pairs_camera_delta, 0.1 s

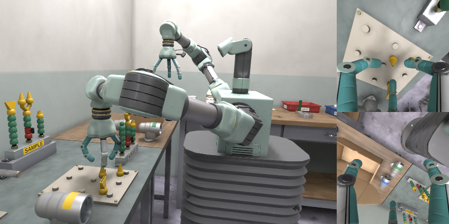R -6 -189 1236, -3 98 19, -15 18 -97, 142, tips 0 -82 147, 71 41 147, -71 41 147. L -220 165 785, -4 98 19, 62 -13 77, 56, tips 0 36 138, 31 -18 137, -31 -18 137. Base. Camera 384, 3 -98 -19

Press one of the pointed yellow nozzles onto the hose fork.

R: position x=+0 y=+0 z=+0 | L: position x=-1 y=+24 z=+4 grip=-9 thumb thumb_x=+0 thumb_y=-4 thumb_z=-5 index index_x=-4 index_y=+2 index_z=-4 middle middle_x=+4 middle_y=+3 middle_z=-4
